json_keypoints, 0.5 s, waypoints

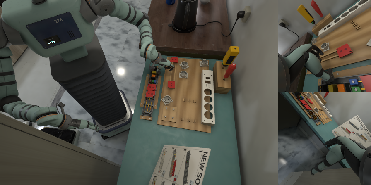R 439 -50 109, 0 0 -100, 47 88 0, 81, tips 13 -10 103, 18 89 104, 3 90 105. L 272 463 73, 7 -3 -100, -19 -98 2, 36, tips 13 -6 94, 13 -72 95, 5 -37 62. Base. Camera 769 163 819, -50 12 -86, 38 92 -9
{"right": {"points": [438.6, -50.2, 228.9, 415.1, -94.4, 108.8, 462.4, -5.6, 109.0], "thumb": [12.6, -10.4, 103.3], "index": [17.8, 89.0, 104.3], "middle": [3.4, 89.6, 105.3]}, "left": {"points": [264.2, 466.4, 193.1, 267.2, 435.4, 74.0, 277.6, 489.9, 72.9], "thumb": [13.1, -6.5, 93.8], "index": [12.8, -72.3, 94.7], "middle": [5.2, -36.9, 62.3]}, "base": [0.0, 0.0, 0.000]}

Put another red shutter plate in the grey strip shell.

{"right": {"points": [437.7, -49.7, 229.0, 414.2, -93.9, 108.9, 461.5, -5.1, 109.1], "thumb": [12.6, -10.3, 103.3]}, "left": {"points": [174.2, 586.4, 171.8, 158.7, 560.8, 52.3, 189.5, 607.2, 51.4], "thumb": [13.0, -6.4, 93.7], "index": [12.7, -72.3, 94.6], "middle": [5.2, -36.9, 62.4]}}
